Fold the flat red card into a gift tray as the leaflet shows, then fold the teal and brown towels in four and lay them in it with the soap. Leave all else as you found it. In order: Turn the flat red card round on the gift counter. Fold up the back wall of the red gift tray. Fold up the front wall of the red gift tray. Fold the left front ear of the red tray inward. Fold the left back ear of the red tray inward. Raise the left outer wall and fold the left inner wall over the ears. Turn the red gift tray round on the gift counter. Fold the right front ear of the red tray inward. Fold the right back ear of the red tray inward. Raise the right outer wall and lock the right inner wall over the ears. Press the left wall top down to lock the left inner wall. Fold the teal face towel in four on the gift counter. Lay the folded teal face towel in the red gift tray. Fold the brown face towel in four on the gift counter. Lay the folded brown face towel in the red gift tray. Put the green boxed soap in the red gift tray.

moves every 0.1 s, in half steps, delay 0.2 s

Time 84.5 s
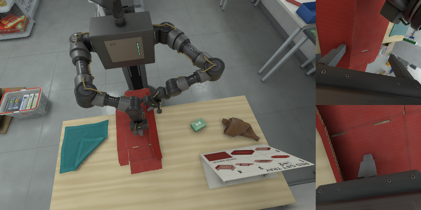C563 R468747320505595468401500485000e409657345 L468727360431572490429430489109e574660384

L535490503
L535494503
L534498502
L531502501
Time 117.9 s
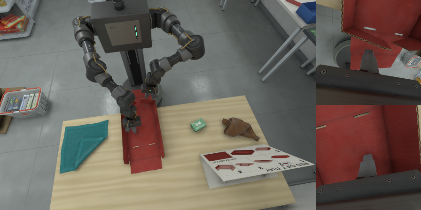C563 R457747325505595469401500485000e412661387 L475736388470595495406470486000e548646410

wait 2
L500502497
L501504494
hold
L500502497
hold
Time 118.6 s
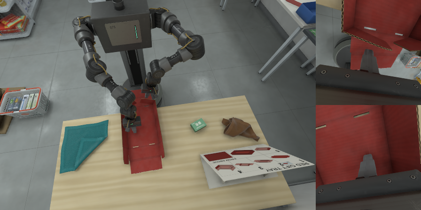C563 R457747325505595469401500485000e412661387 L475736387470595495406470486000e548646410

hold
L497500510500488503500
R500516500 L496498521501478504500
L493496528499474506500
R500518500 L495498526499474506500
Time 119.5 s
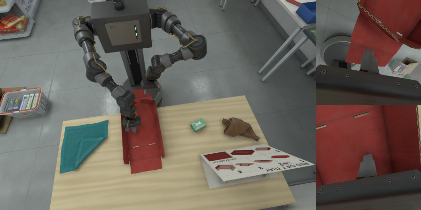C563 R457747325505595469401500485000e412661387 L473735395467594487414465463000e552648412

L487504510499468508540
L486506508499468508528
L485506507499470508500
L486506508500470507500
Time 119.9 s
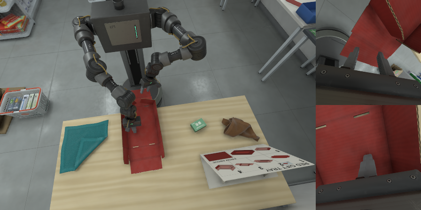C563 R457747325505595469401500485000e412661387 L471735398466591479427460445053e552649412

L488506507500470507500
L488506507500470507500
L486506508499468508500
L488506507498468507500
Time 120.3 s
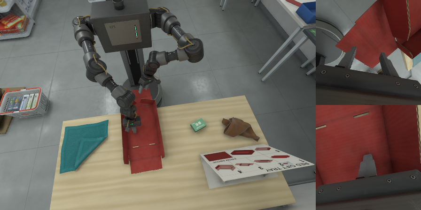C563 R457747325505595469401500485000e412661387 L468736401466589471443456430060e549651410

L488506507499470506500e447490477
L488506507500470507500e443484478
L488504507499468508500
L489506508500468507500
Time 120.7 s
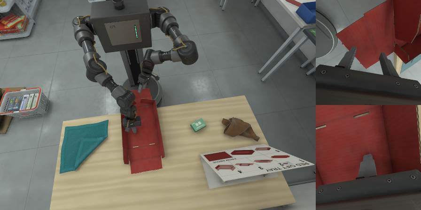C563 R457747325504595469401500485000e412661387 L465737403469587462463453420060e540651406

L488506507500468507500
L489506508500468507500
L489506508500468507500
L489506508500470507500
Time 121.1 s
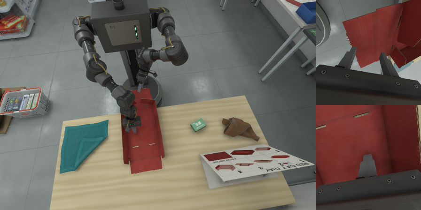C563 R457747325504595469401500485000e412661387 L462738405474586455485451414060e524647401

L490508507500468507500
L492510503498470507500
L494516499498482504500
L496522498
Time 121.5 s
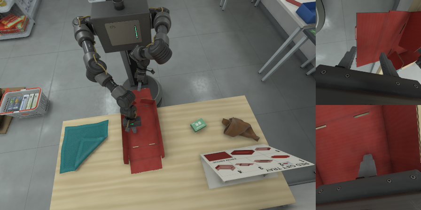C563 R457747325505595469401500485000e412661387 L460739408480584450508450414060e501642400

L501526494
L502528493
L502530493
L501528494
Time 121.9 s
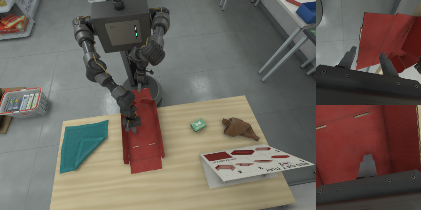C563 R457747325505595469401500485000e412661387 L460744408482583448513450415060e492645401

L501516494
L502508496
hold
hold
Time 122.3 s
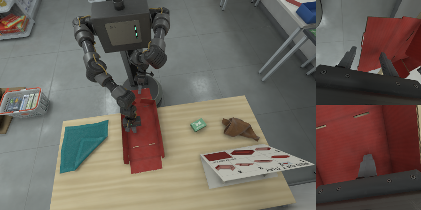C563 R457747325505595469401500485000e412661387 L460748407482584448513450415060e495651400

L501500492
L502500483
L503500480501498502500
L502500483
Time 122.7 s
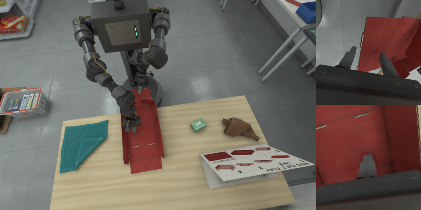C563 R457747325505595469401500485000e412661387 L460748406482584448513450415060e496651400

L502500489
L501496492
L501488494
L501478494
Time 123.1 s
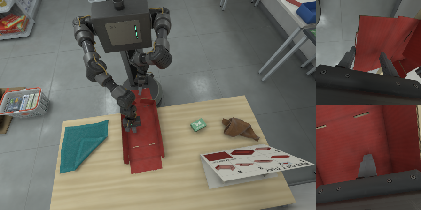C563 R457747325505595469401500485000e412661387 L460747404482584448514450414060e502651399

L501470492
L503466490
L503462488e505452506
L502460486
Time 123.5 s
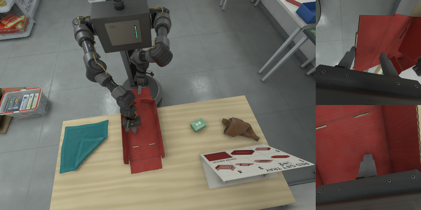C563 R457747325505595469401500485000e412661387 L460742403482584449514450414060e502647400

L504458482
L503456478
L503456475
L505458474
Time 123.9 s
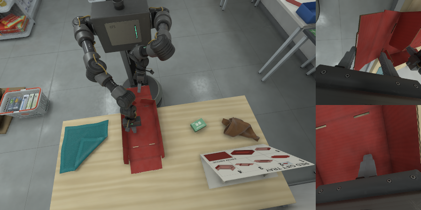C563 R457747325505595469401500485000e412661387 L461732400482584448514450414060e507634402

L505460471
L506462468
L506466465
L506470465
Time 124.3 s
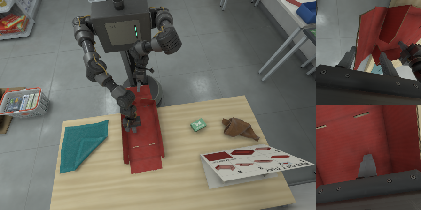C563 R457747325505595469401500485000e412661387 L461724396482584448514450414060e513629404

L506474465
L505478466
L504482469
L505484471
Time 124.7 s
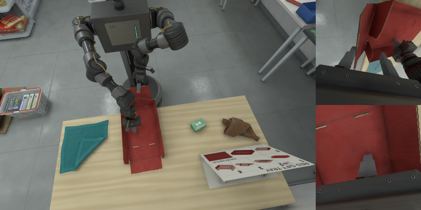C563 R457747325505595469401500485000e412661387 L462717390482584448514450414060e521624406

L503492480
hold
hold
hold
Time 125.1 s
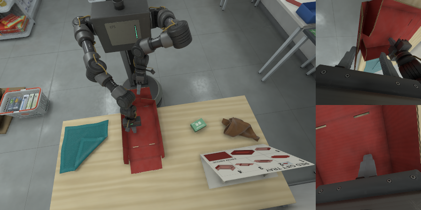C563 R457747325504595469401500485000e412661387 L463714385482584448514450414060e526623407

L500512497499500498489
L500522500497500500477
L500526500e487514493
L500526497500500500477
L501526494
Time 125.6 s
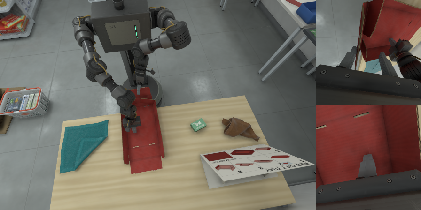C563 R457747325505595469401500485000e412661387 L463716386482583448514449415049e524625407

L500526497500500500488
L500526497
L500526497500500500492
L500526497
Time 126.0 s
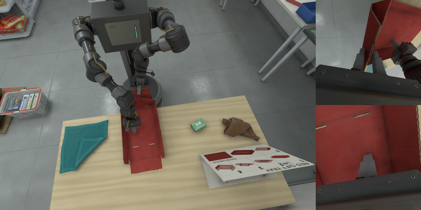C563 R457747325505595469401500485000e412661387 L463721386482583447514449415015e523628405

L502526496499500498497
hold
L503514490500500500504
hold
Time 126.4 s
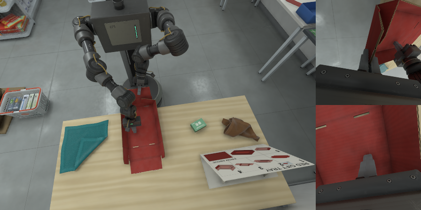C563 R457747325505595469401500485000e412662387 L463725387482583447513449415003e522632404

hold
hold
hold
L500500497500500500497
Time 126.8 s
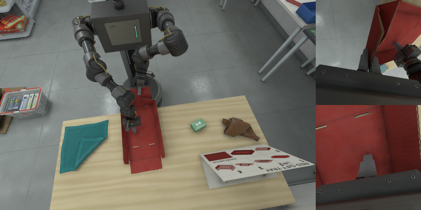C563 R457747325505595468401500485000e412662387 L463726387482583447513449415004e522633403

hold
hold
L501500494500500500504
hold
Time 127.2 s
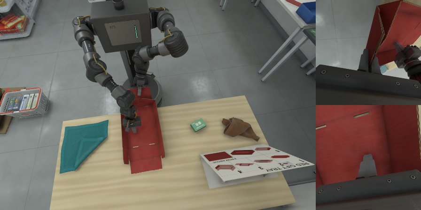C563 R457747325505595469401500485000e412661387 L463727387482583447513449415003e522634403

hold
L500504500510500503500
L500506503518500504497
L500508503524500505503
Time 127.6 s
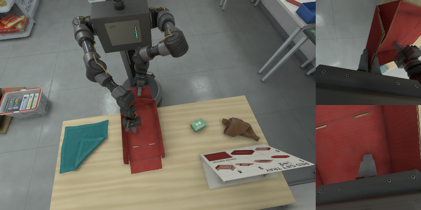C563 R457747325505595469401500485000e412661387 L463727386482583447513449415004e522634403

L499512506528500504500
L498512507529500505500
L498514507529500505500
L499516506529500505497
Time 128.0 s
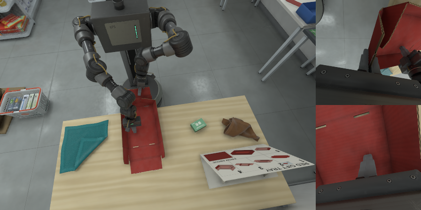C563 R457747325504595469401500485000e412661387 L463728388480591463515466407004e531636405

L498516504529500505500e517514502
L500516503529500505500e511512502
L498516501528500507504e508514501
L500512500518500504500e507514500
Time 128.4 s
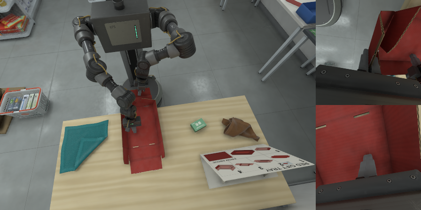C563 R457747325504595469401500485000e412661387 L462730390477595480516483403003e534638405

Le503506500
L500506497501500502497
hold
hold
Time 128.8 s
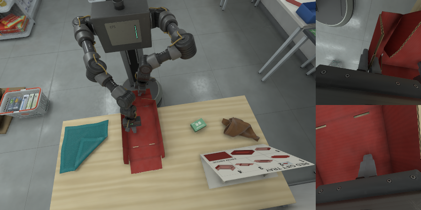C563 R457747325505595469401500485000e412662387 L462732390475597493516497401005e535639406

L500504497502500499504
hold
hold
L500508497512500503497
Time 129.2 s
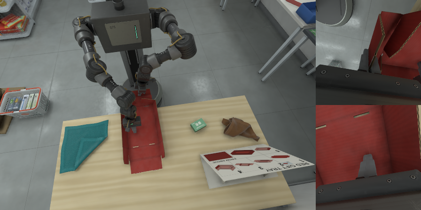C563 R457747325505595469401500485000e412662387 L462732390475596492516496401004e535639406

L499514498524500505500
L500516497529500505500
L500516500531500504500
L500516497529500505504
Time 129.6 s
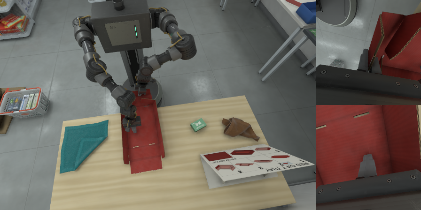C563 R457747325505595469401500485000e412662387 L462733390474596500516504401003e535641405

L501516494528500504500
L502514493526500505500
L501514494524500505500
L501514494522500503500
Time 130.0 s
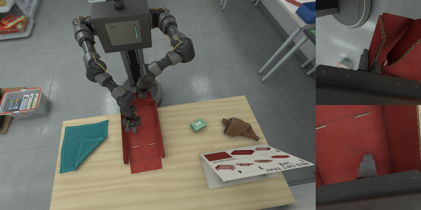C563 R457747325505595469401500485000e412662387 L462735391471593520515526405004e533646404

L501512494520500503500
L501510494511500502500
hold
L501506492
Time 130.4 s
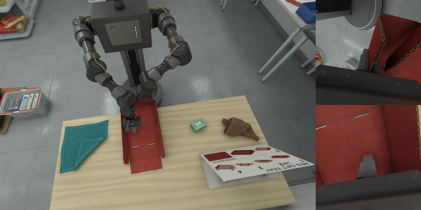C563 R457747325505595469401500485000e412662387 L462737391468588536514541410005e530649403

hold
L501504492497498500500
L502502493488498497500
L501500494478500497500
L502496496471500495500
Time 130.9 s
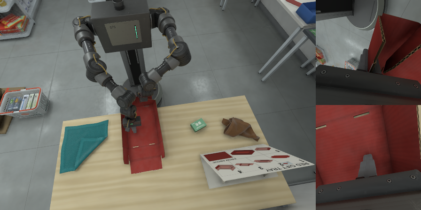C563 R457747325505595469401500485000e412662387 L462737391468587536514542411005e529650402

L500494497468500494500e519474508
L500494500468500494500
L500496500471500495516
L500496500471500495500
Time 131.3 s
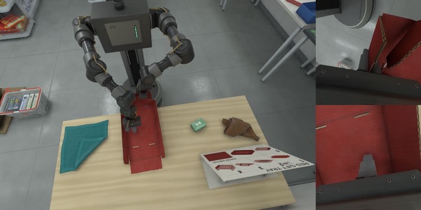C563 R457747325505595469401500485000e412661387 L462736391471594518515523404004e534646404

L500494503471500495530
L498496501471500495500
L498498501472500496520e487482500
L500502500474500495500
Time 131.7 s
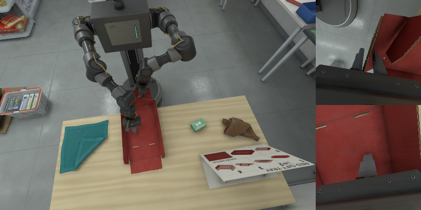C563 R457747325505595469401500485000e412661387 L462735392475597495516499401030e535642405

L500504500474500495517
L500504500476500495500
L501504502482500496500
L500502500489500498500
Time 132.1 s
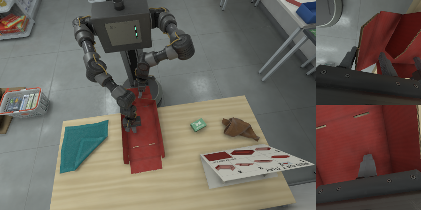C563 R457747325505595469401500485000e412662387 L462734392478594475516478404063e531640404

hold
hold
hold
hold
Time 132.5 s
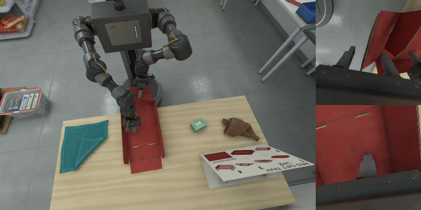C563 R457747325505595469401500485000e412662387 L462734393479592466515469406065e528640404

hold
L501504494
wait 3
L504484505502500499503
L508464511
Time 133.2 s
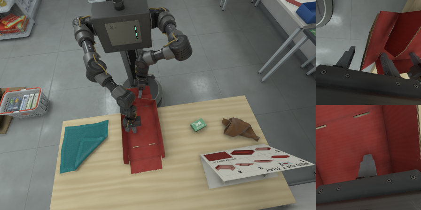C563 R457747325505595469401500485000e412662387 L462735393479592466515469406065e529640404

L510456513
L510458513
L509462516
L506466521
